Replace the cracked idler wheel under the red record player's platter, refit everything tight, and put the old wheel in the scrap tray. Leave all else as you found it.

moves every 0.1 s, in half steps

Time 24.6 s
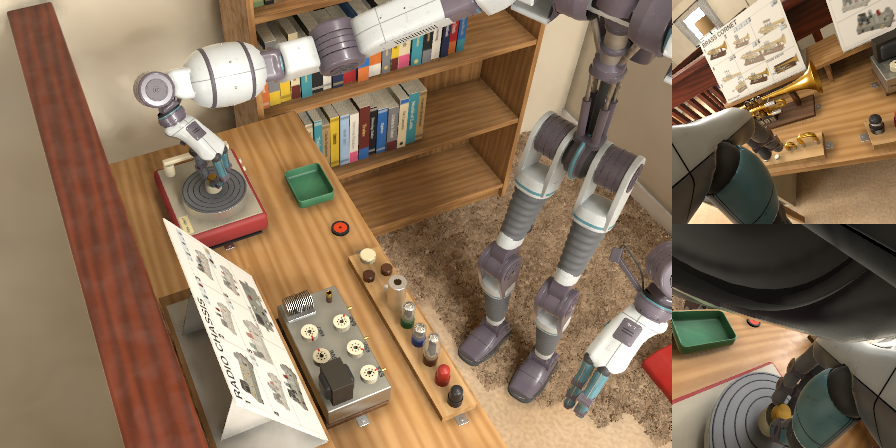C548 R422813571500600499585499447015t522539653i534575655m509573653e497759627 L614794424501600500568500574119t521514652i530370654m506370654e746719451

hold
hold
hold
Rt501507499i499496499m500498500
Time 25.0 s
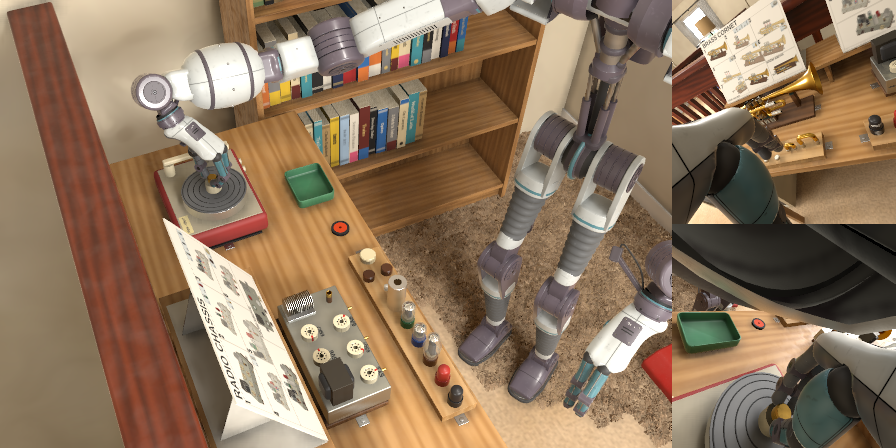C548 R422813571500600500586499448015t522539653i534575655m509574653e497757625 L614793425500600500568500574119t521514652i530370654m506370654e746719451

R502498501500502500500t500499500i500499500m500499500
R502498501500506500500i500501500m500500499
R501498503500512500500m500501500
R499500502500528500500t500500499i500501500m500501500
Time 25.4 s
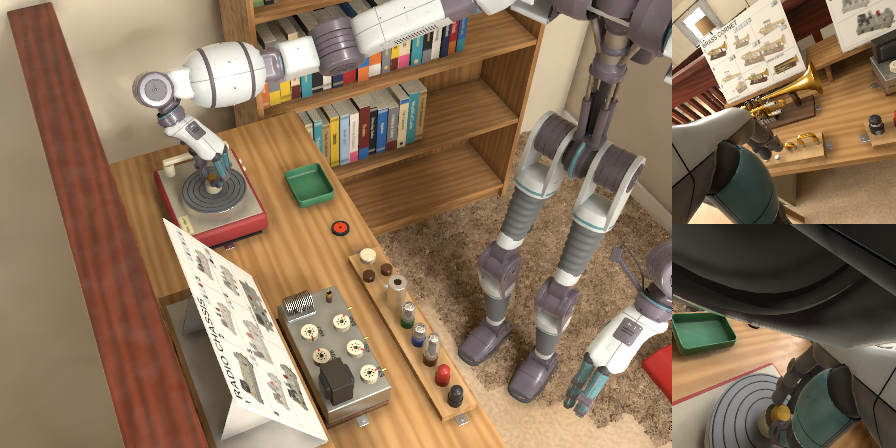C548 R422812571500600500582500443019t522537653i534576655m509575654e497758626 L614794424500600500568500574119t521514652i530370654m506370654e746719451

R500502500500548500500t500499500i500502500m500501500
R502502501500574500500t500495500i500506500m500505500e537554573
R502502501499594502500t500492500i500508500m500510500
R501502503497604501500t500494501
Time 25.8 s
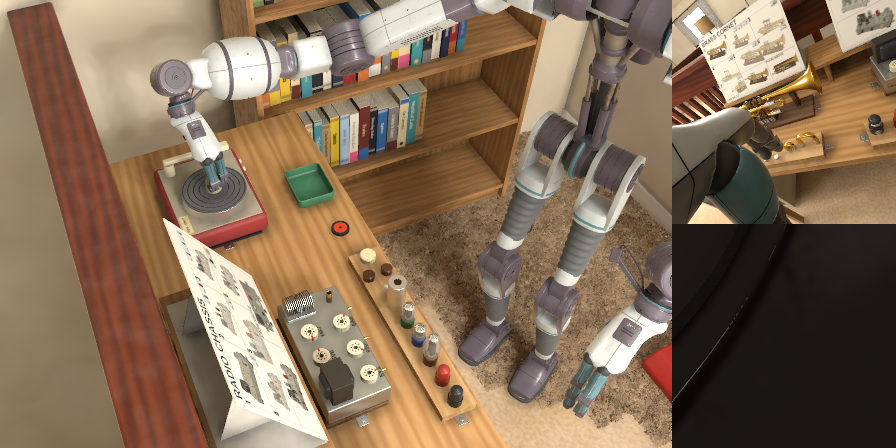C548 R422813572501600502539501408032t521531653i534583655m509583654e504768639 L614794425500600500568500574119t521514652i530370654m506370654e746719451

R500500500495606503500t500498501m500504501
R500502500497608503500e580574565
R503502499497606503500t500502500
R503500499497604503500e573566527
